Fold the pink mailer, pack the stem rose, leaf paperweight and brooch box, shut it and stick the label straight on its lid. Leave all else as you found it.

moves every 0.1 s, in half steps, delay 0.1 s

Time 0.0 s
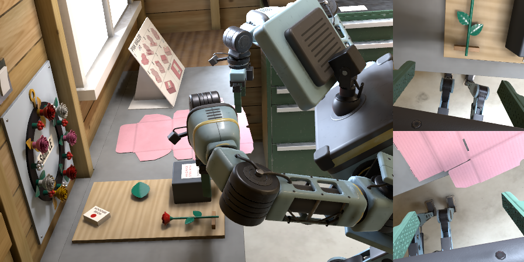C529 R516688623500600500519500598110e585628658 L490693523500600501518499598110e509650448

hold
R500496500 L500496500
R500484500e502482496 L500484500e492512503
R500470500e505466493 L500470500e487514505
R500460498e507456491 L500460500500500502500e491502507
R502452498e507456491 L500452500e495492509
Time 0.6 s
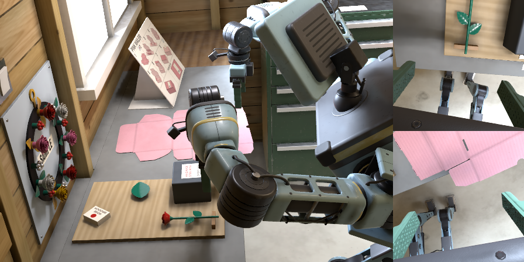C529 R516682623499600500519500598110e586622657 L490687522500600501518499598110e508651449

R502454500500500502500e507458493 L502454500e497484508
R500460502e505460495 L500460500e499480506
R500462500e503460494 L500460500e500478504
R500462500e501460494 L500462500e502476504
R500460500e501460494 L500462500e502474504
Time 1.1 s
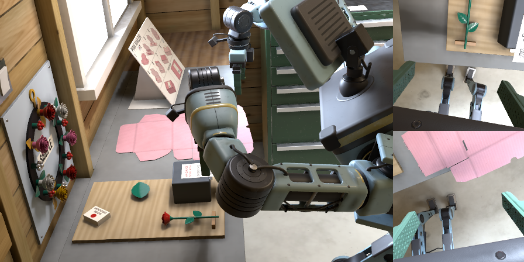C529 R516670623498600500519500598110e588610655 L490675522500600501518499598110e508646451

R500458500e501460494 L500458500e502474504
R500460500e500460496 L500460500e502474504
R500460500e503456494 L500460502e503470504
R500460500e503456494 L500460500e503470504
R500460500e501456494 L500460500e504470502
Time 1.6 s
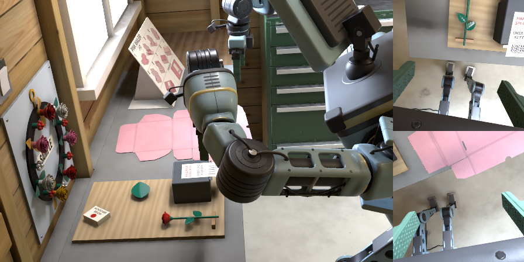C529 R516659623498600500519500598110e588599653 L490664522500600501518499598110e508638453

R500460500e501456494 L500460500e505470505
R500460500e501456494 L500460500e505470505
R500470500e498458496 L500470500e506476503
R498484500500500498500e495466495 L498484502e504486502
R498498500 L498500502500500498500e502500500
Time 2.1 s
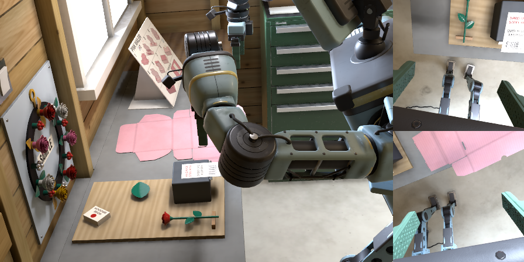C529 R516650623499600500519500598110e588588652 L490655523500600501518499598110e510631454

R498504500 Le500506500
hold
hold
hold
L523498531520490488460e503492488
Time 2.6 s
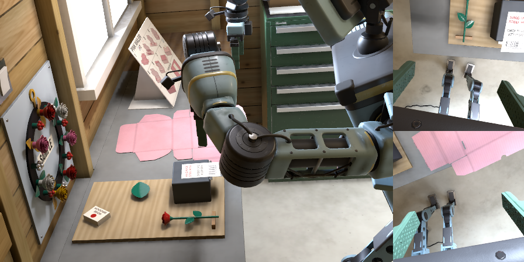C529 R516651623500600500519500598110e587587652 L490656523501600501518499598110e509631454

L545498564539482474500e507488479
L556488573546476465500e502510484
L558476571545474461500e499528488
L558466567544472455500e497540494
L557452563542472451500e496546498
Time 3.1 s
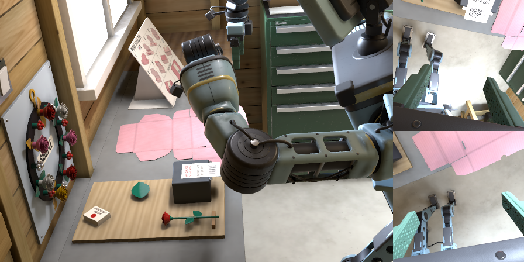C529 R516651623499600500519500598110e588588652 L503652541526588540490461591070e510635451

L556442557539470444500
L552430553538470438500
L545418546536470432500
L538408537533472425500
L527398527528474421500
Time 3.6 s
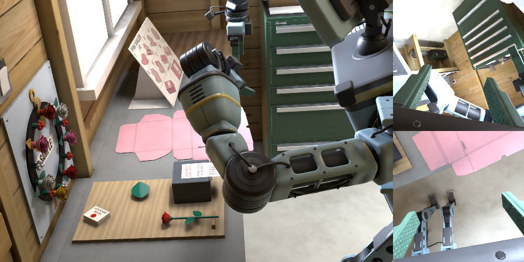C529 R516651623499600500519500598110e587588652 L516632554550545574440455567070e510647450

L516394520524476414500e505532491
L501392512521478408500e505530491
L486392502520480402500e508532487
L470398494516484397500
L455406491513488393500
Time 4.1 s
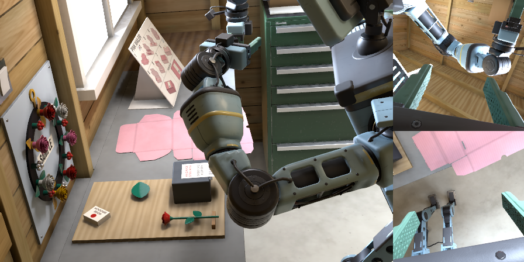C529 R516651623499600500519500598110e588587652 L515604556546486588413513548070e511654447

L439422489509492388500
L427438487508494386500
L417460488506498386500
L410484491504500384500
L408512497500502381500
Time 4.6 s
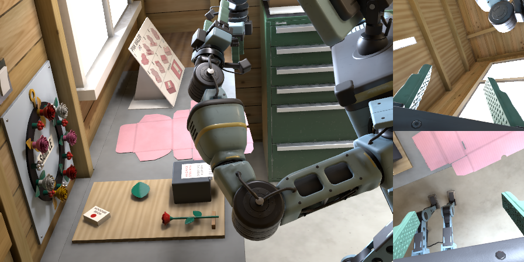C529 R516651623500600500519500598110e587588652 L494590553505451587466581548070e513657442

L411534500500502383500
L417560502498500385500
L427582505495498387500
L439602505493494390500e506480481
L451620502491490392500e503486488
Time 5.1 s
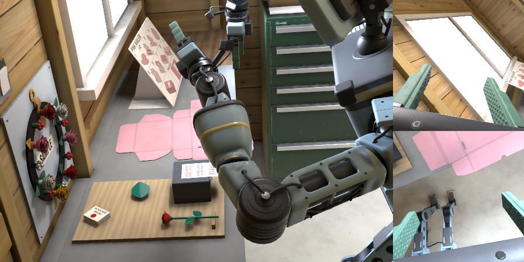C529 R516651623499600500519500598110e588587652 L474608554459473587555569547070e515651436

L468634498486486396500e503490490
L483640490484484399500e503490492
L502642480481480405500e503492492
L515648472479476409500e503498494
L529642461476472417500e503498494
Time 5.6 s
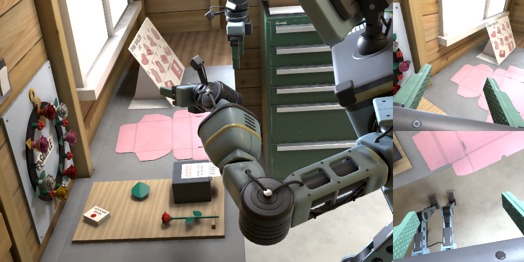C529 R516651623500600500519500598110e587587652 L471647550447532578584507554070e516650434

L538636452471470422500
L549626441468468428500
L556614432468466432500
L561600425465466439500
L568590419460466443500e500490496
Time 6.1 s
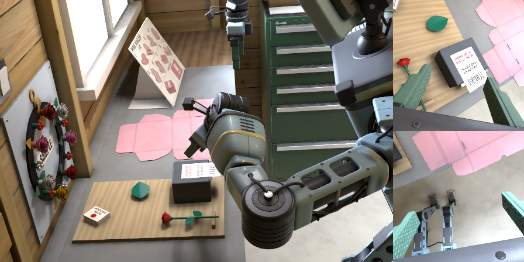C529 R516651623500600500519500598110e587587652 L485679533465581547556477580070e517651432

L571576414460466449500
L571562410457466453500
L574548406455466456500e500484496
L569536412456470463500e500480496
L543518445472482479500
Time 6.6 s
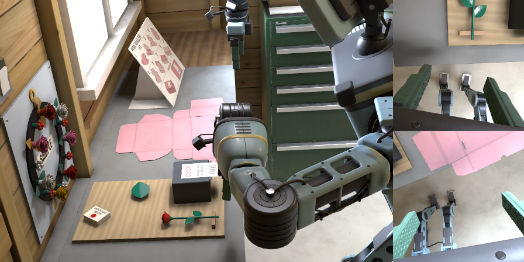C529 R516651623500600500519500598110e587588652 L505695509496600505520496598070e518648430

L514504482
hold
hold
L498500502500500500500
hold
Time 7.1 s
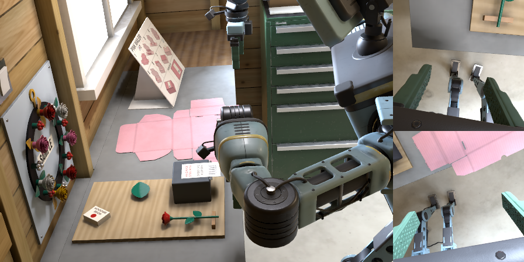C529 R516651623499600500519500598110e588588652 L507696507499600500518500598070e518647430

R500500502
R501500506500502500500
R503498512500504502500
R506494519500506504500
R509494527499510506500
R510494535499512506500
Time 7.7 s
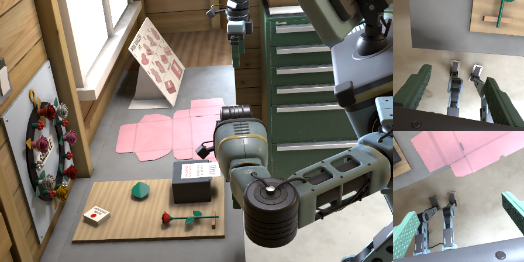C529 R517650627498600500522501597110e591589654 L507696507499600500518500598070e518647430

R513492542497514506500e536506518
R515492546497516508500e542508521
R518494550495520509500e547514526
R522500555495520509500e551522528
R526502555493522511500e555528529
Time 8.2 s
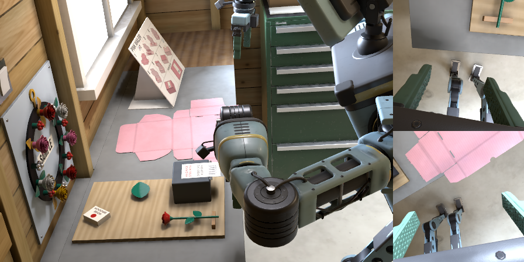C529 R521648639490599497537506593110e603592661 L507696507499600500518500598070e518647430

R526506555491522511500e557536531
R526510551491522511500e555542531
R527518547489522511500e553548530
R525524541487522510500e553556530
R520530533484520512500e547566530
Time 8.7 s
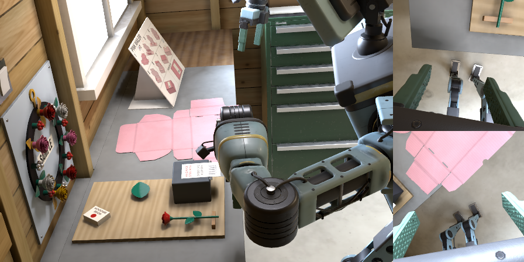C529 R528651653478597491554520582110e618605669 L507696507499600500518500598070e518647430

R514536522482516512500e539574529
R507540511481514510500e529578528
R500544498479512510500e519582524
R492546485479510510500e510588521
R483546470479506510500e494590517
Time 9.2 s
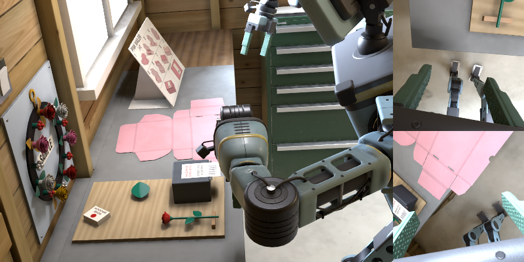C529 R530662656466591477561540568110e625627676 L507696507499600500518500598070e518647430

R477542455479500510500e484590514
R470540444479496508500
R468540432481494504500e457580505
R471540424486490500500e446574500
R472538416490486497500e438562497
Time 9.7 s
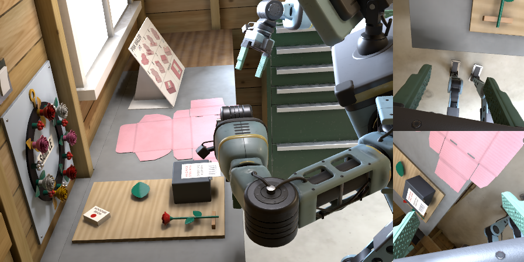C529 R523673641462583460557555561110e616650678 L507695507499600500518500598070e518647430

R476538413493482493500e434548494
R484536414497480492500e431538490
R492536416503480490500e433526488
R497534421507478489500e431518486
R501530428511478489500e429510484
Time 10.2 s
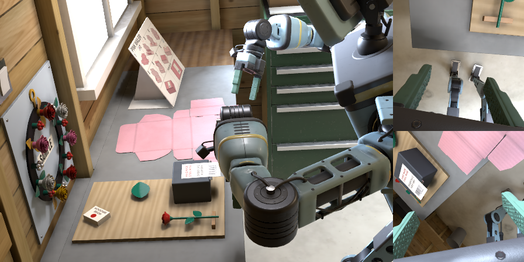C529 R519683618476585453550553569110e597659675 L507696507499600500518500598070e518647430

R502530436515478490500e432504482
R505526442517480490500e434496480
R506522448517480492500e438490479
R507520455519480494500e442486479
R507518461521482494500e444480477
